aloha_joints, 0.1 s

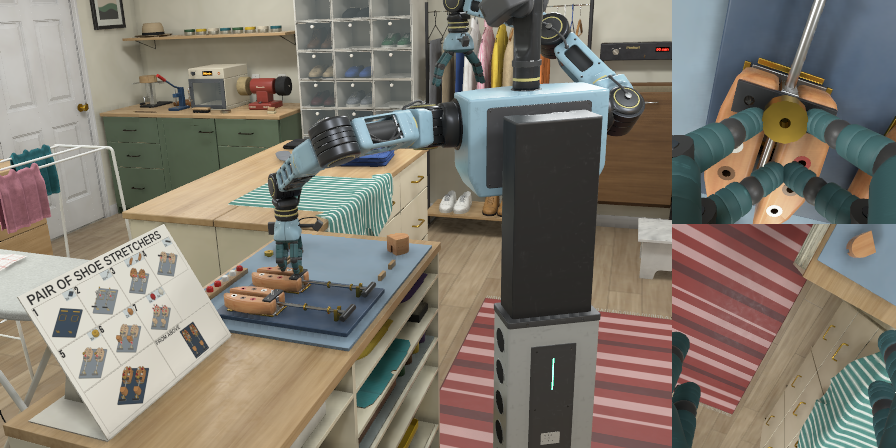R joints 134 -13 -120 35 147 -105 -45, 469 63 1375, 0 0 -100, 0 100 0, 112, tips 19 -66 131, 19 66 131, -19 66 131, -19 -66 131. L joints 81 131 -111 112 -96 62 151, 142 591 962, 0 0 -100, -98 18 0, 21, tips 18 19 130, 19 -18 130, -19 -6 126, -19 6 126. Torso joints 829. Base. Camera -1503 590 1605, 95 -7 -31, -9 -99 -5
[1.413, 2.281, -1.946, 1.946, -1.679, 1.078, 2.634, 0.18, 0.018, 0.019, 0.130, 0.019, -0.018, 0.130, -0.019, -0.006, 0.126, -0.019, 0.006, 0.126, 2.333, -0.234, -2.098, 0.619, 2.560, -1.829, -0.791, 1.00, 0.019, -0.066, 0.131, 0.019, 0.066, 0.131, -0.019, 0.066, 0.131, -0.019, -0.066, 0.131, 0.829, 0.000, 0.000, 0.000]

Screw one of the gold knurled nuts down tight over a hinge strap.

[1.404, 2.259, -1.939, 1.963, -1.684, 1.074, 2.010, 0.05, 0.018, 0.005, 0.125, 0.019, 0.004, 0.121, -0.019, 0.002, 0.122, -0.019, -0.001, 0.122, 2.336, -0.230, -2.097, 0.627, 2.560, -1.826, -0.789, 1.00, 0.019, -0.066, 0.131, 0.019, 0.066, 0.131, -0.019, 0.066, 0.131, -0.019, -0.066, 0.131, 0.829, 0.000, 0.000, 0.000]
